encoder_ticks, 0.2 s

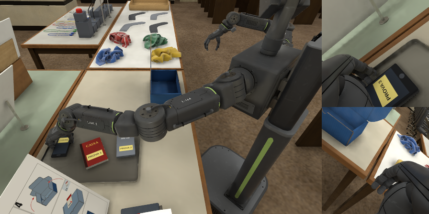R joints 100 79 -88 117 106 -64 -6, 446 -264 157, -7 5 -100, 71 71 -1, 44, tips 13 11 104, 18 68 105, 3 68 105, -11 69 102, -23 70 92. L joints 64 77 -70 52 73 -47 34, 495 712 17, 7 -5 -100, -64 -77 -1, 61, tips 13 -6 104, 18 -84 106, 3 -74 105, -11 -73 102, -22 -70 93. Torso joints 565. Base. Camera -149 768 642, 54 -53 -65, -69 -72 1
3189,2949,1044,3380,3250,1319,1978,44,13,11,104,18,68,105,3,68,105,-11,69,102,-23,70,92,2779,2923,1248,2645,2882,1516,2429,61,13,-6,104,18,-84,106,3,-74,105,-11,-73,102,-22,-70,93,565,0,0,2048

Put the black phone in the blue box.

3189,2949,1044,3380,3250,1319,1978,45,13,10,104,18,69,105,3,68,105,-11,69,102,-23,70,92,2779,2923,1248,2645,2882,1516,2429,53,13,-15,104,18,-83,106,3,-73,105,-11,-76,102,-23,-77,91,565,0,0,2048
